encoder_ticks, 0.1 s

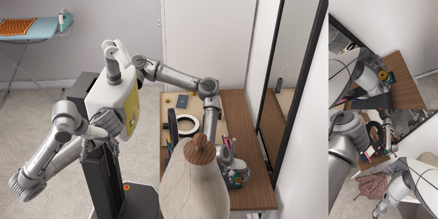R joints 124 146 -66 125 -46 113 158, 130 -427 570, -4 -23 -97, 76 63 -17, 104, tips 9 -10 133, 25 112 135, 7 113 135, -11 113 131. L joints 86 10 -97 81 55 -82 122, 663 -118 154, -2 -1 -100, -91 -41 3, 38, tips 15 -27 133, 26 -79 134, 7 -83 135, -11 -44 69. Torso joints 794. Base. Camera 588 -1190 1515, -19 73 -65, 98 22 -4
3464,3713,1301,3475,1522,3334,3851,104,9,-10,133,25,112,135,7,113,135,-11,113,131,3024,2165,941,2975,2668,1110,3441,38,15,-27,133,26,-79,134,7,-83,135,-11,-44,69,794,0,0,2048

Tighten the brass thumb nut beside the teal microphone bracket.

3466,3717,1297,3478,1521,3333,3848,104,9,-10,133,25,112,135,7,113,135,-11,113,131,3019,2063,984,2803,2773,964,3591,40,15,-26,134,26,-82,135,7,-83,136,-11,-44,70,796,0,0,2048
